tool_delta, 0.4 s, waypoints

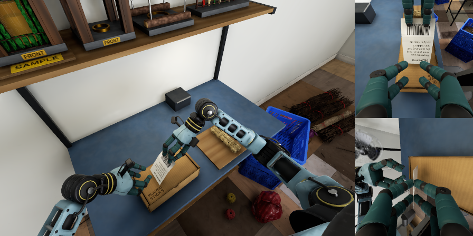R -29 558 320, -58 68 -44, 55 73 41, 0, tips 18 -6 130, 19 6 129, -19 5 131, -19 -7 131. L -122 595 259, 55 71 45, 61 3 -79, 22, tips 19 19 131, 19 -19 131, -19 -19 131, -19 19 131. Base. Camera 743, 0 74 68, 100 0 0

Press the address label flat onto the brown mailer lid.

R497532524500500500500t500506497i500492497m500488494r500514493 L511501525500500500501t500500500i500500499m500499500r500500500 B500500500
